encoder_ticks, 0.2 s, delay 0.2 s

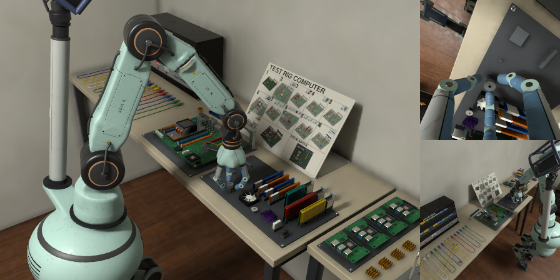R joints 20 7 125 6 37 -23, 332 -124 36, 0 0 -100, 100 -3 0, 33, tips 0 -25 147, 21 12 146, -22 12 146. Torso joints 156. Base. Camera -385 -991 891, 50 69 -52, 81 -59 0
2273,2131,3471,2120,2470,1787,33,0,-25,147,21,12,146,-22,12,146,156,0,0,2048

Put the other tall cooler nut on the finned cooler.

2276,2134,3472,2122,2466,1783,26,0,-20,147,18,10,147,-19,10,147,156,0,0,2048
